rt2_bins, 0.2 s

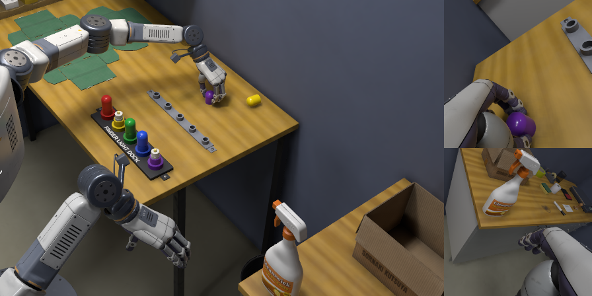R 565 -268 306, 0 0 -100, 100 0 0, 96, tips 15 -12 123, 21 106 124, 4 106 125, -13 107 122, -28 104 102. L 569 615 23, 0 1 -100, -86 50 1, 26, tips 15 -25 124, 24 -65 126, 6 -66 125, -9 -40 62, -21 -39 56. Base. Camera 747 -1085 1393, -5 73 -69, 99 12 5

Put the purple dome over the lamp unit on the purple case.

0 128 128 128 128 128 128 0 128 128 128 128 128 128 128 128 128 128 128 128 128 128 128 127 125 130 128 128 126 226 128 128 129 128 128 128 128 128 128 128 128 127 128 128 127 128 128 128
